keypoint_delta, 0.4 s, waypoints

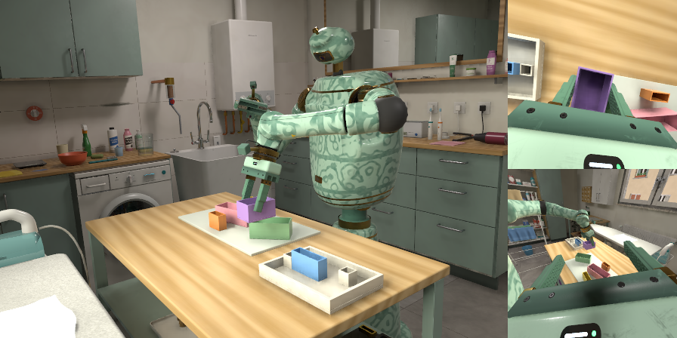R -10 74 1534, -2 7 -100, -95 -30 0, 110. L -21 297 1040, -32 93 -20, -55 -1 83, 56. Base. Camera 425, -1 19 98, 100 5 0

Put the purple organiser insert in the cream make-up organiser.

L570500365506500487497500508 B500500500
